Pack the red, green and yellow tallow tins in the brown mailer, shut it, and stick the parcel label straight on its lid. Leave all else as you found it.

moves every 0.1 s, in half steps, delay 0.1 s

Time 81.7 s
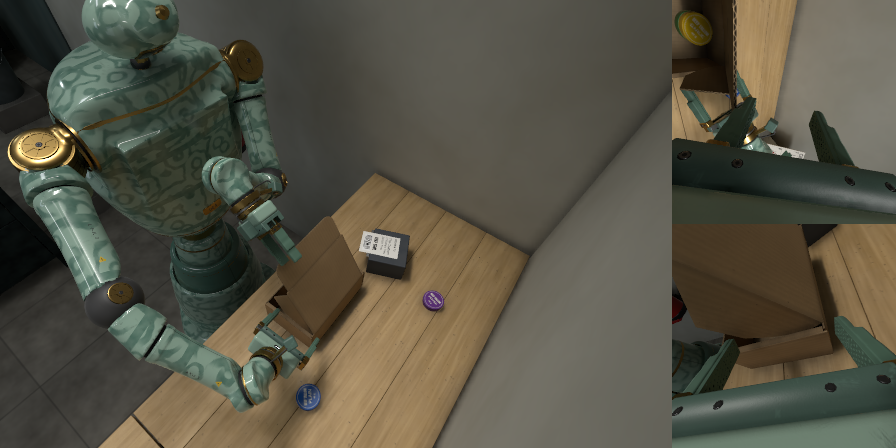C551 R485719341535551579584521449110e408654322 L483667353562559449546420462062e459686431

R508514525494514494500 L513516490500500500500
R507512521492514494500 L512514490
R507510517494512495500 L508508493
L502508499
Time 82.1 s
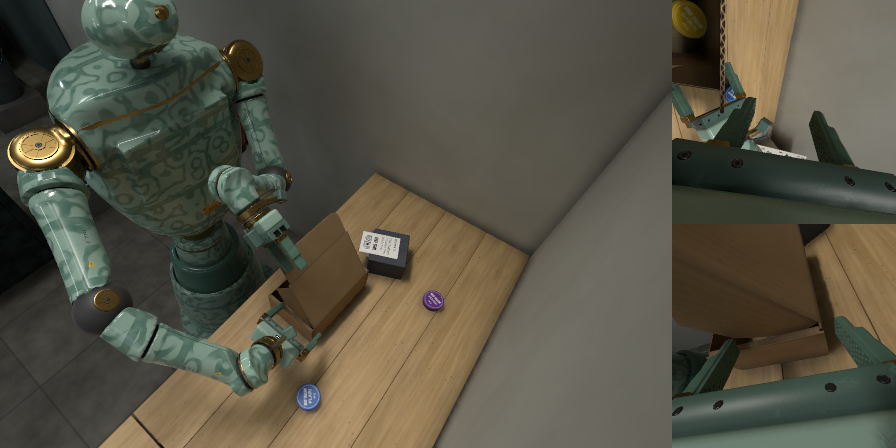C551 R487722346543553573580516442110e403654319 L486670351562560449546420462062e462686432

R501500504497502499500 L494512506
L485520511501500502500
L481530514503500503500
L482536516506500506500
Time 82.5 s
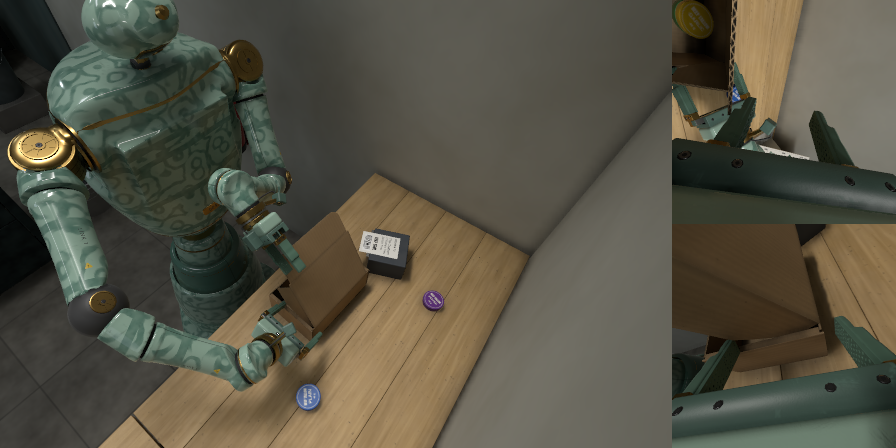C551 R487722347545554571579514440110e402654318 L484674353561561449547420461062e461688434

L484540515507500508500
L488544510507500510500
L494548506510500512500
L499552503510500513500e498506507
